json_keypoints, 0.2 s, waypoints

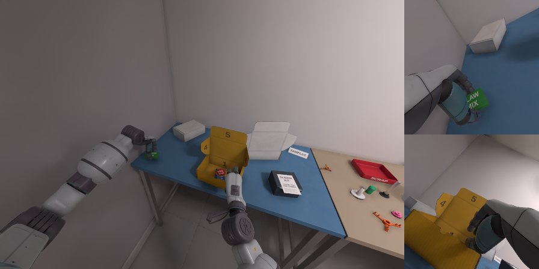R 636 6 986, 82 6 -57, 57 5 82, 16, tips 21 39 153, 30 76 155, 6 76 154. L 745 526 936, 0 0 -100, -96 -28 0, 48, tips 21 -22 153, 30 -90 155, 6 -91 154. Base. Head 15 33. Camera 143 23 1547, 81 22 -54, 26 -97 0
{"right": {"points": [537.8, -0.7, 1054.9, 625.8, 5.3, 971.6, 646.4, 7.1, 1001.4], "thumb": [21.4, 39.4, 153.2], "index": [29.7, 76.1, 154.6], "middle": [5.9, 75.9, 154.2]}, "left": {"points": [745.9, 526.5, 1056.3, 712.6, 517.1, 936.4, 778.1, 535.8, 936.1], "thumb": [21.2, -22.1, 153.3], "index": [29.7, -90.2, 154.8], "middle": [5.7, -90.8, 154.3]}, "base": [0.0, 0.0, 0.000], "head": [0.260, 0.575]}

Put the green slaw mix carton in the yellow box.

{"right": {"points": [538.0, -0.8, 1053.3, 624.2, 5.0, 967.4, 648.3, 7.1, 1002.2], "thumb": [21.3, 33.3, 153.5], "index": [29.7, 75.9, 154.2], "middle": [5.9, 76.0, 154.3]}, "left": {"points": [739.8, 496.0, 1066.1, 712.8, 493.0, 946.2, 766.1, 498.9, 946.0], "thumb": [21.4, -28.1, 152.7], "index": [29.3, -86.5, 153.6], "middle": [5.8, -88.4, 153.6]}, "base": [-0.1, 0.0, 0.000]}
